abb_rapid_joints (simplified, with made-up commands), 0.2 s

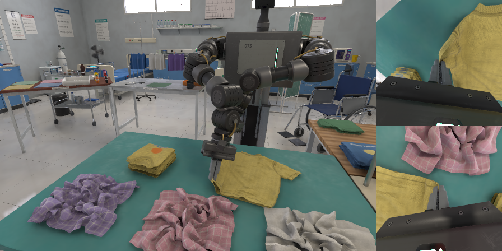R joints 83 4 -106 52 -67 -13 118, 686 -133 835, 29 -12 -95, 32 -92 22, 2. L joints 85 -7 -104 86 -57 -8 -32, 460 -135 870, 5 -33 -94, 55 80 -25, 3. Torso joints 750. Base. Camera 1306 -47 1277, -89 -25 -37, -27 96 0
T_ROB_R: MoveAbsJ [82.5,3.6,-106.2,51.5,-66.7,-13.3,118.5], v10, fine, tool0;
T_ROB_R: g_MoveTo 2.3;
T_ROB_L: MoveAbsJ [84.9,-6.6,-103.7,86.4,-57.1,-8.2,-31.7], v10, fine, tool0;
T_ROB_L: g_MoveTo 2.9;
Set_torso [750.0];
Set_base [0.0,0.0,0.0];

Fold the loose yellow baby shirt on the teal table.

T_ROB_R: MoveAbsJ [82.6,0.8,-106.6,48.7,-68.8,-14.5,121.0], v60, fine, tool0;
T_ROB_R: g_MoveTo 0.0;
T_ROB_L: MoveAbsJ [84.4,-3.1,-102.0,89.5,-56.5,-8.6,-28.9], v80, fine, tool0;
T_ROB_L: g_MoveTo 0.0;
Set_base [0.1,0.0,0.0];
